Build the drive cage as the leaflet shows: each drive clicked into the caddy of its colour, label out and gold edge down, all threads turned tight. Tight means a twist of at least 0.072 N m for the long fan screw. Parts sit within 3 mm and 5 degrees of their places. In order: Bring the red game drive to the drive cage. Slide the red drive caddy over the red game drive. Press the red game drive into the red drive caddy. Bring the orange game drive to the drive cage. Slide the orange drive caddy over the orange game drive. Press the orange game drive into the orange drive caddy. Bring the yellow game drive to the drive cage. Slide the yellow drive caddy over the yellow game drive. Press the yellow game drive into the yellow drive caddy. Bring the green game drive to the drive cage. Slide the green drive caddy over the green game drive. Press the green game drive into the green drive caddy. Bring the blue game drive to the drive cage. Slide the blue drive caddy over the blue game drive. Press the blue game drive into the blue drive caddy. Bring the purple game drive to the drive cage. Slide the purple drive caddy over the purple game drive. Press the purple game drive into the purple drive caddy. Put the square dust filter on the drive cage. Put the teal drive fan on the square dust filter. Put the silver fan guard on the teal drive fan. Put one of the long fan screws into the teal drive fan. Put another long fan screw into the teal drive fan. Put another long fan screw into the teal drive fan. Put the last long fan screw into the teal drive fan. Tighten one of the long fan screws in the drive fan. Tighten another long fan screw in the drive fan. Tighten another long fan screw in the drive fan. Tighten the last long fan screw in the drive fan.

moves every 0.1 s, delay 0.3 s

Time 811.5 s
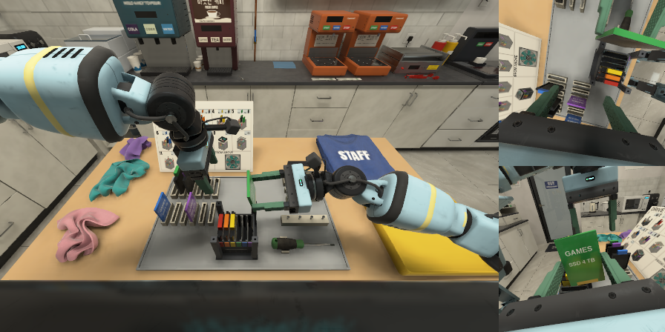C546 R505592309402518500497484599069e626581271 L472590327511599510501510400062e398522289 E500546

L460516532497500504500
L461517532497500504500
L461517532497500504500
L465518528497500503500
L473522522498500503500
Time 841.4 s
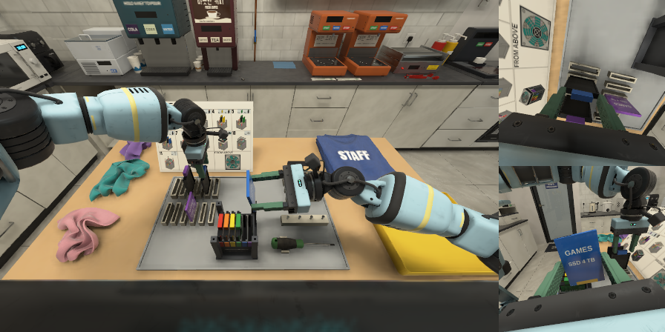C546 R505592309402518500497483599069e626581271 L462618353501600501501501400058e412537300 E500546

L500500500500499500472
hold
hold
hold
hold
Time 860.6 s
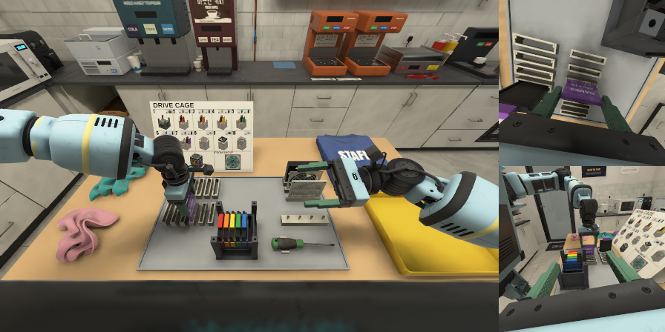C546 R535588312402517501498483599088e640574253 L454625324500600500502500400070e395533291 E500546

R492501499 L500490500
R483502499 L500478500
R476503498 L500463501e496479492
R472504497 L499451500e495474489
R470503497 L500445500e495474488
R470504497 L501447500e497477489
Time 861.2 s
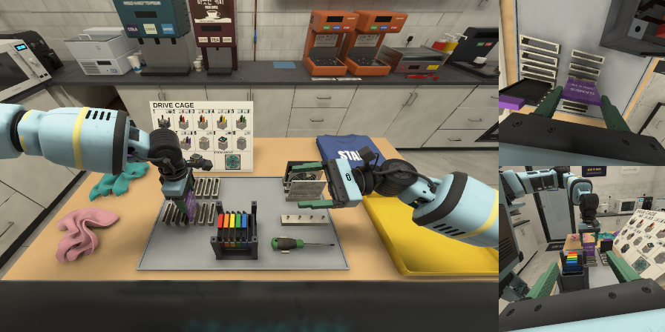C546 R529589311402517501498483599088e637577256 L454616325500600500502500400069e394528288 E500546

R470504497 L505451499e499478490
R472503497 L511457497501500499500e504480493
R478503498 L526472493503500498500
R486502499 L540485489504500496500
R494502499 L549494485505501495500
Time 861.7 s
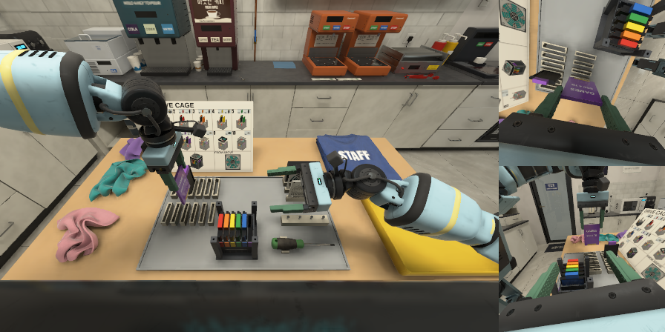C546 R511591310401517500498483599088e630581266 L458586324502600502502502400069e393516283 E500546

L552497484505501495500e528489512
L553498484505500495500e532488512
L552498484505500494500e533490511
L549498485505501494500e533491509
L544499487505501495500
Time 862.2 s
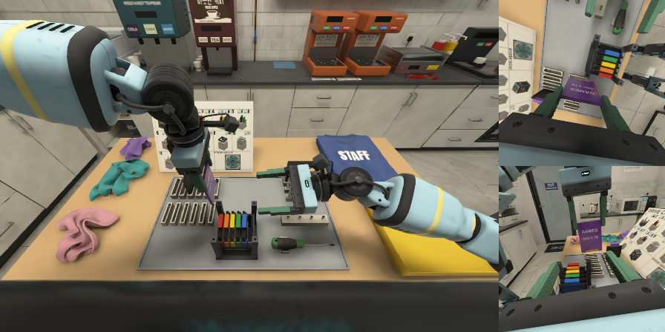C546 R508592309401517501498483599088e628581268 L483583316509599510502510400069e407509288 E500546

L532498491504500496500
L519499494
L508500498
L502500500
hold
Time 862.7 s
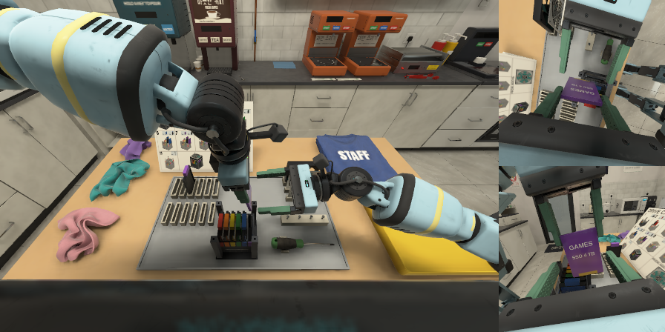C546 R508592309401517501498483599088e628581268 L503582310516597517503517401069e421506292 E500546

hold
hold
R496500501
R491501501
R490502501
R492502500500499500500
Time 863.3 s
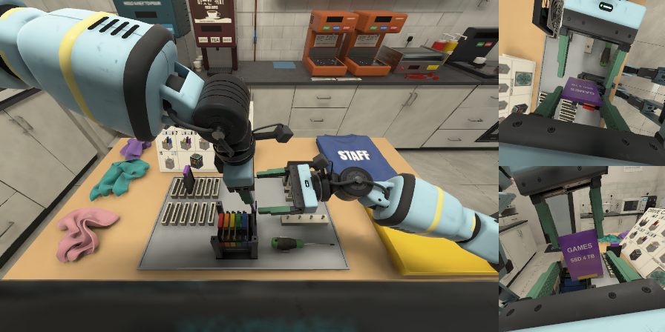C546 R507592309401517501498483599088e627581269 L504582310516597517502517401069e422506292 E500546

R496501500
R499500500
hold
R500500500500500500472
hold
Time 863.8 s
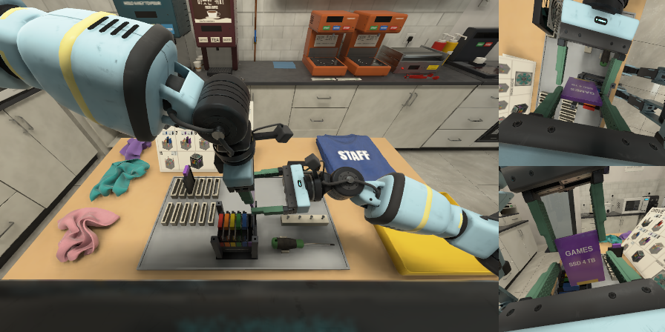C546 R504592309401517500497483598088e625582271 L504582310516597517502517401069e422506292 E500546

hold
hold
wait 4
L500500500501500500515
hold
hold
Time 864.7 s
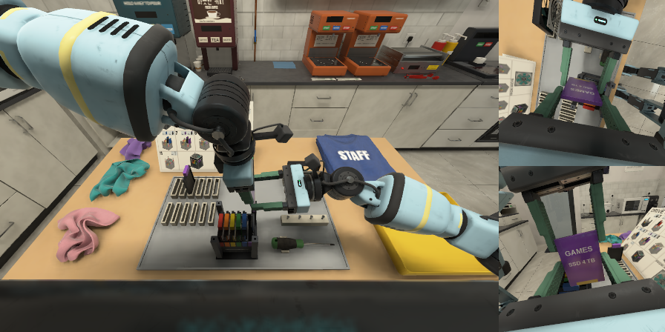C546 R504592310401517500497483599069e625582271 L504582310517597517502517401069e422506292 E500546

hold
L495500499
L487498499
L476499504499500500500
L466503511498500501500
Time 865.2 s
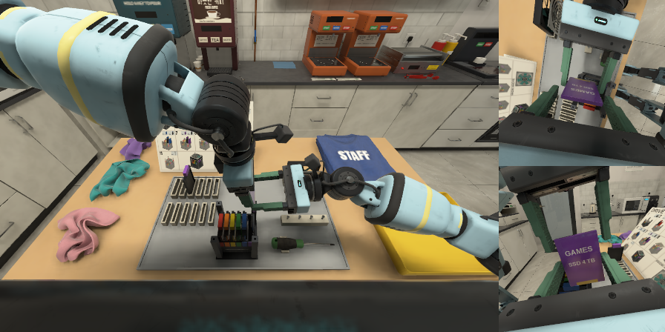C546 R504592309401517500497483599069e625582271 L503582310516597518502518402084e421506292 E500546

L461509519497500502500e470511494
L463513527497500503500e476512496
L465516532496500504474
L465516533496500504500
L465517533496500504500
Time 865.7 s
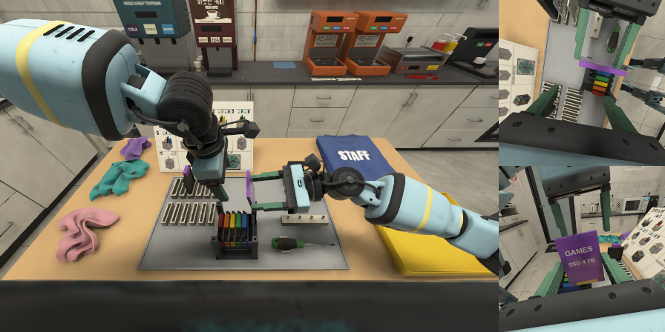C546 R504592309402517500497483599069e625582271 L485585318514598514502514401084e407510289 E500546

L465517533497500504500
L465517533497500504500
L465516533497500504500
L465517533497500504500e500513505
L466518533497500504500e504514507
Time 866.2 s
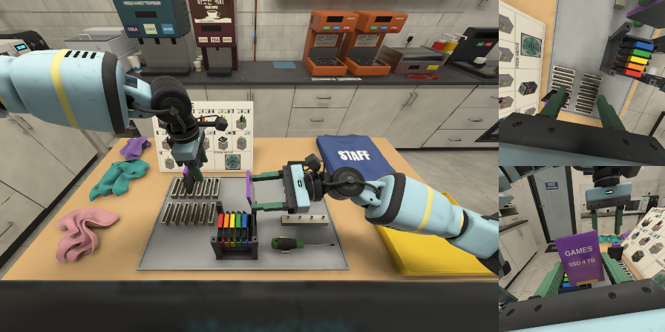C546 R504592309402517500497483598069e625582271 L465595336507600507501507400058e401520290 E500546

L471519528497500503500e505515507
L478521521498500502500
L486522513499500502500
L494518506
L499510502
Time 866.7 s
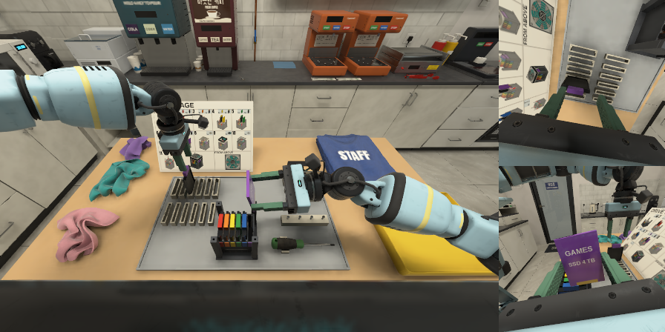C546 R504592309401517500497483598069e625582271 L448605352501600500501500400058e402529293 E500546

L500504500
hold
hold
hold
hold
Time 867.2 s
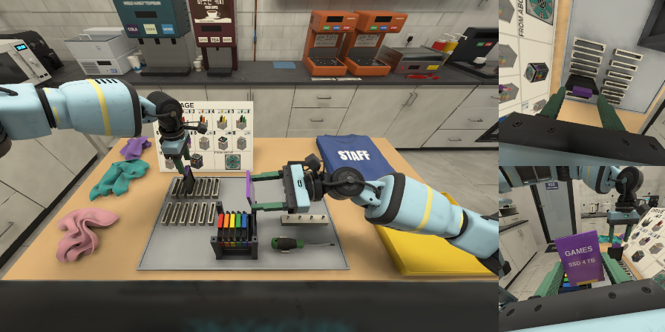C546 R504592309401517500497483598069e625582271 L446611353500600500501500400058e403532295 E500546

L500508499
L500516499500499499500
L500518499
L500514500
L500508500501500500500
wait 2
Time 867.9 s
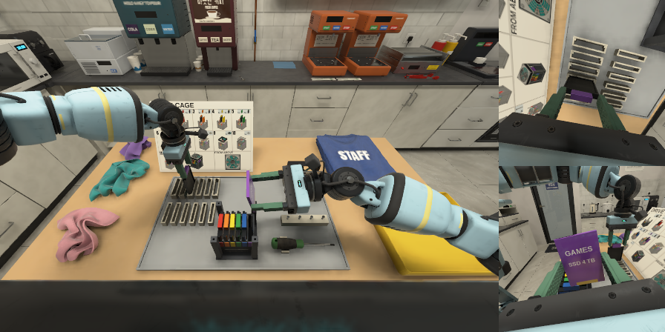C546 R504592309401517500497483599069e625582271 L446618353501600500502500400058e403536295 E500546

L500500500500500500472
hold
hold
hold
hold
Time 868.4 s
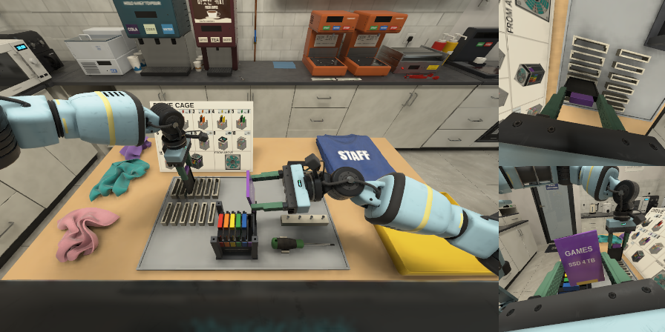C546 R504592309401517500497483598069e625582271 L446618353501600501502501400043e403536295 E500546

hold
L500491500
L500480500
L500466500
L500456499e498476494
L500449500
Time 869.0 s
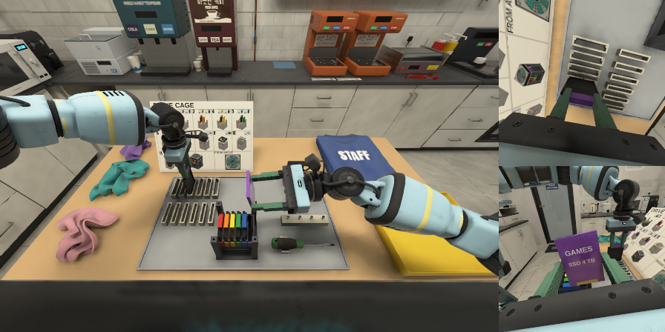C546 R504592309401517500497483599069e625582271 L446615353501600501502501400039e402534294 E500546

L500448500
L502451499
L504456495
L512469485501500499500
L522484474503500497500e492486489
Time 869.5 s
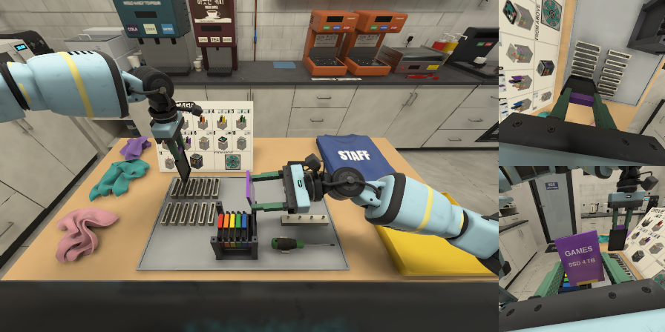C546 R504592309401517500497483598069e625582271 L447587352501600501502501400039e401521290 E500546

L528495467504500496500e491488489
L531500463504500496500e493489490
L533503460504500496500
L533502460504500495500
L533503461503500495500
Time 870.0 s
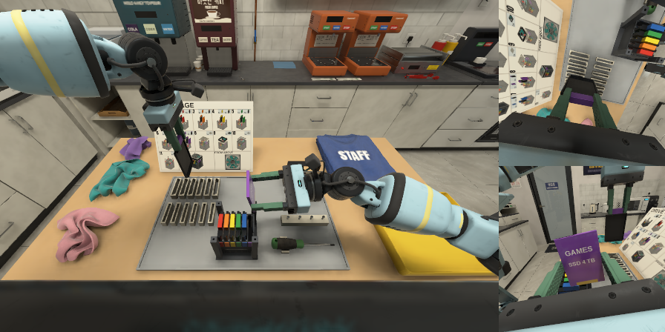C546 R504592309401517500497483599069e625582271 L457578340505600506502506400039e398514285 E500546

L533502462503500495500
L534502463504500496500e511487500
L534501466504500497500
L535499475502500497500
L534497485501500498500
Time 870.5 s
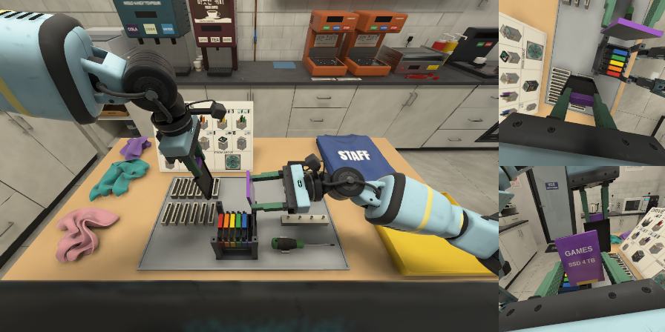C546 R504592309401517500497483599069e625582271 L476580319514598514503514401039e400509284 E500546

L526497493
L516498498
L507499499
L502499500
hold
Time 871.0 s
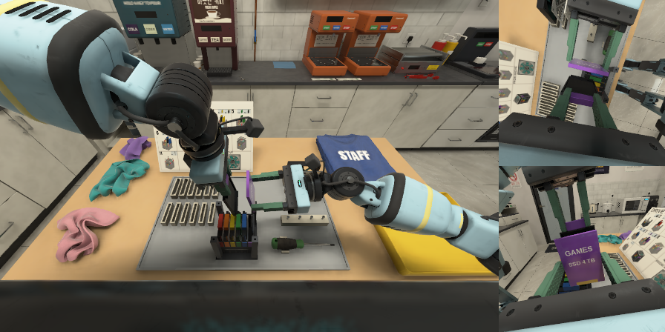C546 R504592309401517500497483599069e625582271 L493579309516597517503517401039e411504287 E500546

L500500500
hold
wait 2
L507498500501501500500
L515496500e514494502
L516496500501501500500e515494502
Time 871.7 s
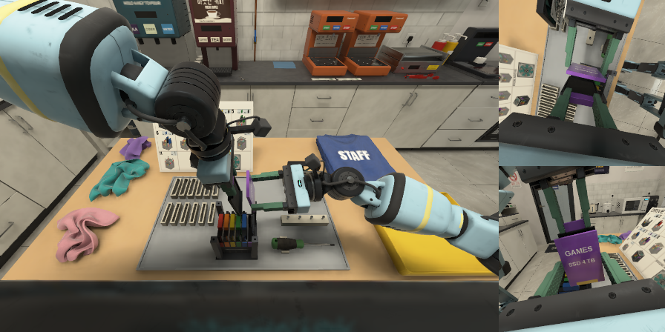C546 R504592309401517500497483598069e625582271 L494579309517597517503517401039e412504288 E500546

L512497500e512497502
L509499500e509498502
L507498500
L507499499
L507498499
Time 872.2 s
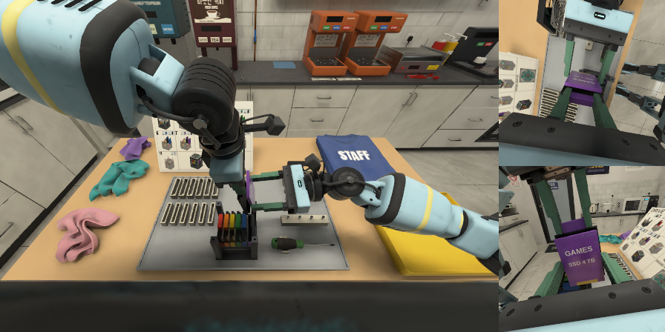C546 R504592309401517500497483599069e625582271 L500577309517597518502518402039e419502289 E500546

hold
hold
hold
hold
hold
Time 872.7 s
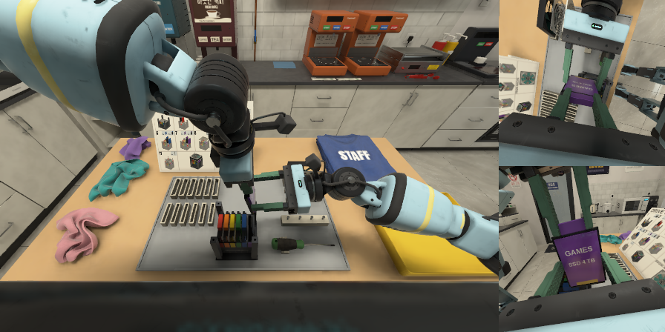C546 R504592309401517500497483598069e625582271 L503576308517597518502518402039e421501289 E500546

R500500500500500500531
hold
hold
hold
hold
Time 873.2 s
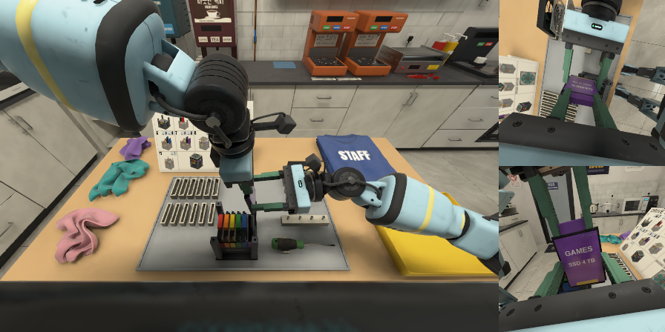C546 R504592309401517500497483598083e625582271 L503576309517597518502518402039e421501289 E500546

hold
L500500500500499500500
R498500499 L500500500499492498500
R496501497 L500500500498484497500
R495501497 L500500500495472495500
R495501497 L500499500493461493500
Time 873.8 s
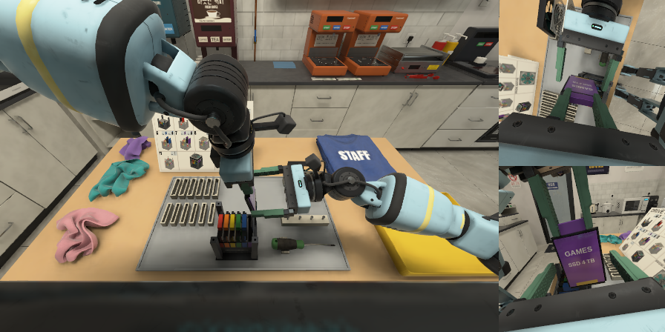C546 R504592309401517500497483598100e625582271 L504576308517597518507517402039e421501289 E500546

R497501498 L500499501493457492500e505487492
L500500500493456492500
L500500500493455492500
L499501500493456492500
L499499500494459493500
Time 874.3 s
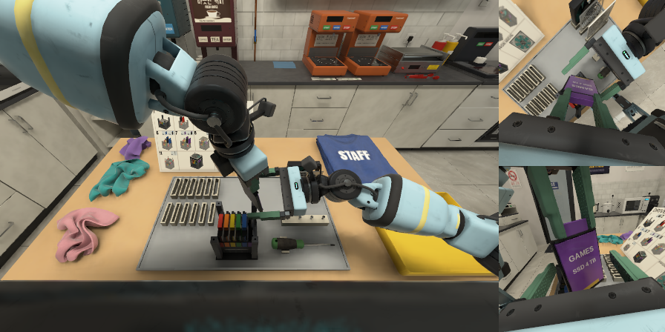C546 R502593308401517500497483598100e624582272 L504576309517597518570501429039e423497287 E500546

L500499499494464494500e507490493
L500500500496475495500
R500500500500500500460 L500500500498485497500
R498500500500500500460 L500499500499493499500
R498500500500500500460 L500499500499498500500
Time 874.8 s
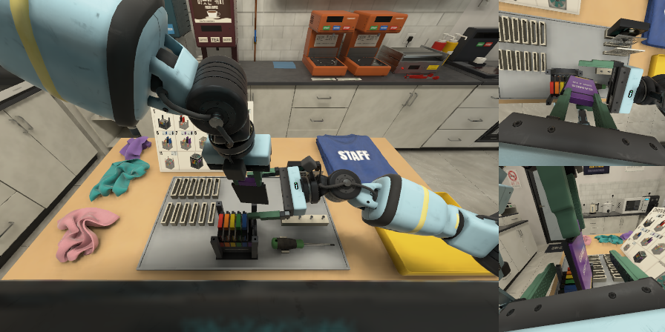C546 R502593308401517500497483598100e624582272 L504577309517597518598484492039e426492283 E500546

R499501500 L500500500
hold
R500500500
R500499500500500500460
R500500500500500500460
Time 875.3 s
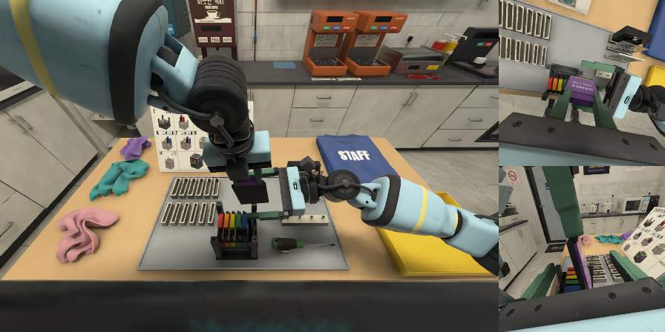C546 R502593308401517500497483598092e624583272 L504577309517597518599483499039e426492283 E500546

R500500500500500500460
R500500500500500500460
R500500500500500500466
hold
hold
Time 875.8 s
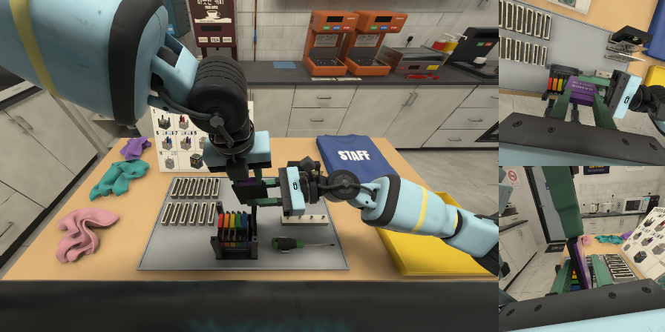C546 R502593308401517500497483598020e624583272 L504577309517597518599483498039e426492283 E500546

hold
hold
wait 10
R500500500500499499517
hold
R500500500500500500500
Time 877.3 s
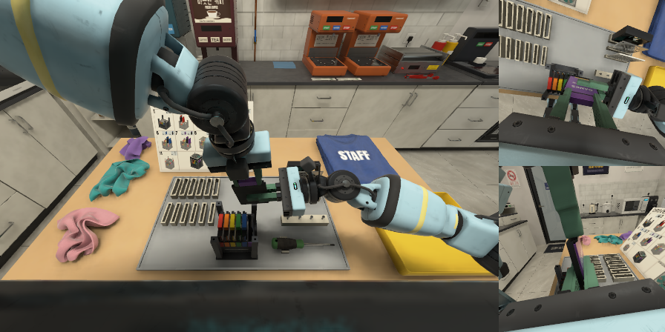C546 R502593308401517501498483598008e624583272 L504577309517597518599483499039e426492283 E500546

hold
R504499500
R513497501
R526496503
R540495504
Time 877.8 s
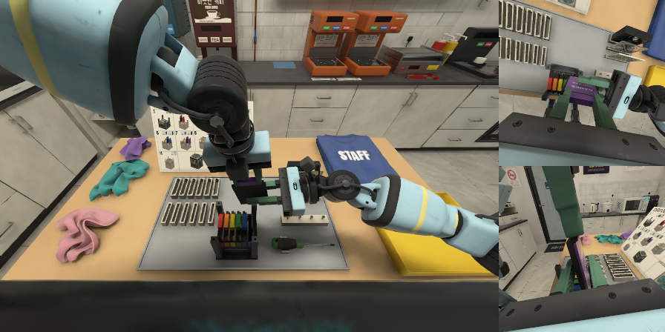C546 R502593308402517500497483598025e624582272 L504577309517597518599483498039e426492283 E500546

R550494505 L500500500501503500500
R553494506e524486471 L500500500502510502500
R551497507499501500500e521484474 L500499500503521504500
R549503510499501499500e516486479 L500499500505533506500
R548511513499500497500 L500500500507541507500e495509507
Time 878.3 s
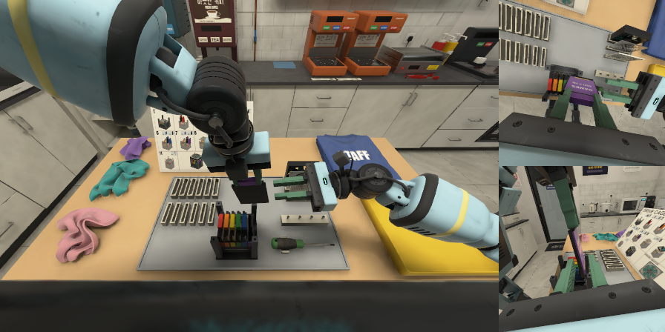C546 R525590311402518500497483598025e636578259 L503577309517597518598485491039e426492283 E500546

R546518515498500496500 L500500500507544508500
R545523517497501495500 L500500500507544508500
R544526518496501495500e501499498 L501500501507544508500e495510506
R545525518497500495500 L500500500507543507500
R544525518498500495500 L500500500507539507500
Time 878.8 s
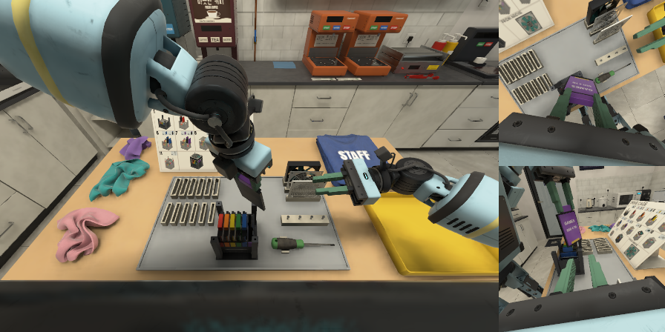C546 R551597318403524501498487599025e641573251 L503577309517597518566503425039e423498287 E500546

R541526518497501494500 L500500500505532506500
R537527519497501494500 L500499500503522504500
R530528520497501494500 L501500499501512503500
R519529521496501494500 L501502497499505503500
R508530521496501493500 L503504495496501504500
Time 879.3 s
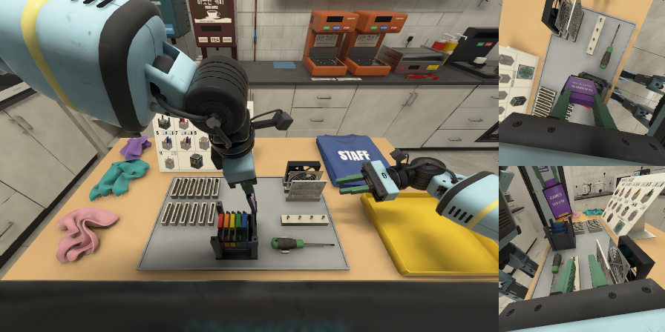C546 R575611328406533501498492600025e639575254 L503577309517597518506517402039e421503290 E500546

R497530520497501493500 L504506492493499507500
R491526518497501494500 L505507491491499509500e523500505
R491518513498501496500 L505506491492499508500
R493509507 L504504493494500506500
R497503502500500499500 L502502495496500504500
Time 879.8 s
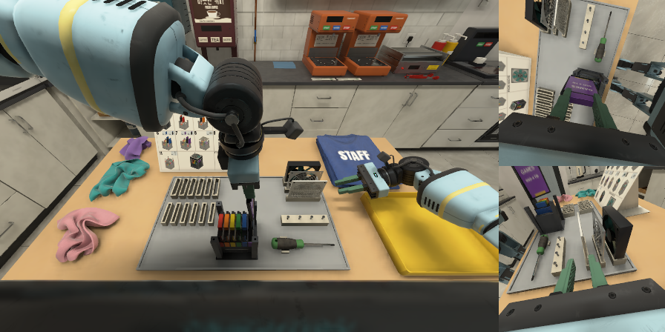C546 R578627339410544499499499600025e630581266 L505579306507599508501508400039e428503292 E500546

R499501500 L501502497498500503500
hold
L500500500
hold
hold
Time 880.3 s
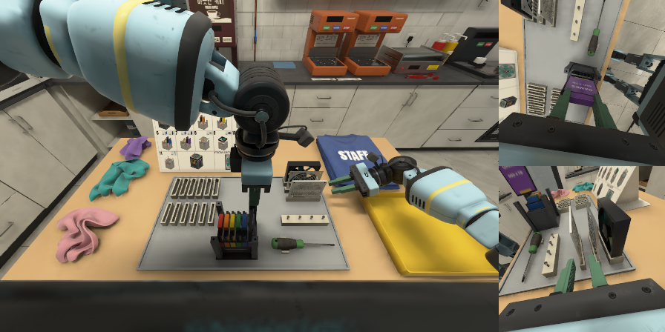C546 R576630341411545499499500600025e628582268 L507581303499600501501501400039e434504293 E500546

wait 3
L500506500499499500500
L499512500499499499500
L499518500499500499500
L499521500
L500521499
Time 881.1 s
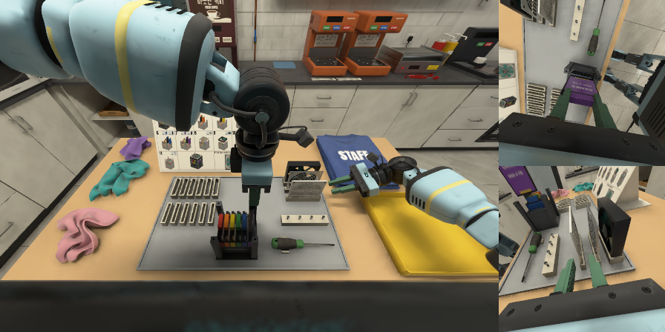C546 R576630341411545499499500600025e628582268 L506583303500600500502500400039e433506294 E500546

L500519500
L500515500
L500511500
L500508499
L500507499
